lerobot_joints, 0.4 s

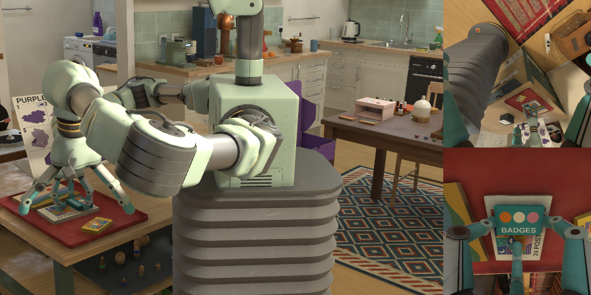R joints 81 52 -97 96 -124 91 99, 501 -317 920, 0 0 -100, -15 99 0, 65, tips 0 -45 146, 43 28 146, -22 13 143. L joints 113 62 -92 124 -99 107 60, 378 243 1169, 0 -21 -98, 87 49 -10, 142, tips 0 109 127, 95 -55 129, -95 -55 129. Torso joints 445. Base. Camera 215 1235 1587, -10 -95 -30, -99 10 3
{"right_j1.pos": 80.8, "right_j2.pos": 52.0, "right_j3.pos": -96.8, "right_j4.pos": 95.6, "right_j5.pos": -124.3, "right_j6.pos": 91.3, "right_j7.pos": 99.2, "right_grip.pos": 46, "right_thumb_x.pos": 0.0, "right_thumb_y.pos": -45.4, "right_thumb_z.pos": 146.4, "right_index_x.pos": 42.8, "right_index_y.pos": 27.5, "right_index_z.pos": 146.3, "right_middle_x.pos": -22.1, "right_middle_y.pos": 12.7, "right_middle_z.pos": 142.6, "left_j1.pos": 113.0, "left_j2.pos": 61.6, "left_j3.pos": -91.8, "left_j4.pos": 123.6, "left_j5.pos": -99.5, "left_j6.pos": 106.9, "left_j7.pos": 59.9, "left_grip.pos": 100, "left_thumb_x.pos": 0.0, "left_thumb_y.pos": 108.8, "left_thumb_z.pos": 127.1, "left_index_x.pos": 94.6, "left_index_y.pos": -54.6, "left_index_z.pos": 129.3, "left_middle_x.pos": -95.4, "left_middle_y.pos": -55.2, "left_middle_z.pos": 128.6, "t1.pos": 445.1, "forward.pos": 0.0, "left.pos": 0.0, "turn_left.pos": 0.0}

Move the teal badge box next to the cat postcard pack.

{"right_j1.pos": 80.6, "right_j2.pos": 51.8, "right_j3.pos": -96.8, "right_j4.pos": 95.5, "right_j5.pos": -124.4, "right_j6.pos": 91.1, "right_j7.pos": 99.4, "right_grip.pos": 38, "right_thumb_x.pos": 0.0, "right_thumb_y.pos": -37.4, "right_thumb_z.pos": 145.4, "right_index_x.pos": 35.9, "right_index_y.pos": 15.5, "right_index_z.pos": 145.3, "right_middle_x.pos": -29.1, "right_middle_y.pos": 16.8, "right_middle_z.pos": 145.2, "left_j1.pos": 113.0, "left_j2.pos": 61.6, "left_j3.pos": -91.8, "left_j4.pos": 123.6, "left_j5.pos": -99.5, "left_j6.pos": 106.9, "left_j7.pos": 59.8, "left_grip.pos": 100, "left_thumb_x.pos": 0.0, "left_thumb_y.pos": 108.7, "left_thumb_z.pos": 126.8, "left_index_x.pos": 95.2, "left_index_y.pos": -55.0, "left_index_z.pos": 128.6, "left_middle_x.pos": -95.0, "left_middle_y.pos": -55.3, "left_middle_z.pos": 128.5, "t1.pos": 445.0, "forward.pos": 0.2, "left.pos": 0.2, "turn_left.pos": 0.0}
